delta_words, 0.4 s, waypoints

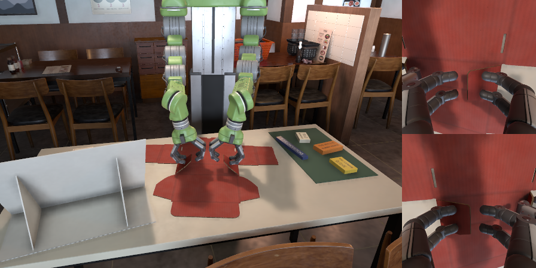R -41 586 969, 22 98 0, 97 -22 -5, 38, tips 18 -28 132, 18 26 131, -18 26 131, -18 -28 132. L 84 586 963, -22 98 1, 97 22 -5, 38, tips 18 28 132, 18 -26 131, -18 -26 131, -18 27 132. Base. Camera 622, 0 44 90, 100 1 0

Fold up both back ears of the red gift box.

R left 4 down 29 away 1 tipright 1 close 1t500501499i500500500m500500500r500501499 L right 5 down 28 tipleft 1 close 1t500499499m500499500r500499499 B500500500
